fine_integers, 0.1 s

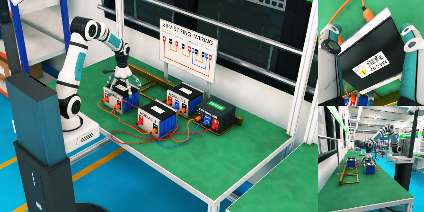R 550 168 107, -1 0 -100, 100 1 -1, 158, tips 0 -100 141, 95 -31 141, 59 81 141, -58 81 140, -95 -31 141. Base. Camera -841 -1497 1394, 60 59 -54, 71 -71 1
55027,16758,10692,-22039,-22270,92,15810,0,-10024,14072,9492,-3093,14077,5868,8051,14101,-5839,8054,14050,-9475,-3068,14085,0,0,0

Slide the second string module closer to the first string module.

55086,16789,9977,-22048,-22272,51,15810,0,-9995,14091,9515,-3098,14069,5886,8058,14098,-5844,8060,14041,-9427,-3043,14150,-5,-15,-3
